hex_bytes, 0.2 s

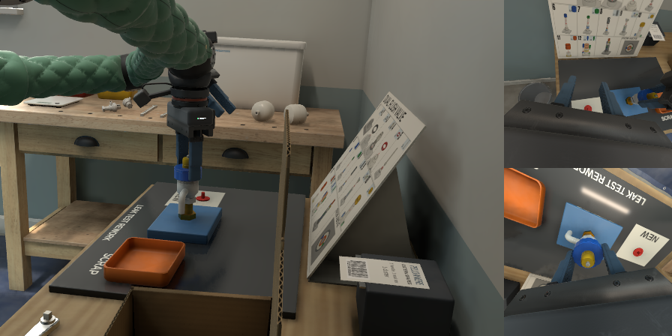R -104 270 957, 1 100 0, -47 0 88, 49. L -52 184 1151, 68 66 -32, -42 0 -91, 44. Base. Camera 396, 1 26 96, 100 -5 0

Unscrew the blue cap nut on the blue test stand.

8008017FC7FE7FB2D8A1D800800800800800800990800800800
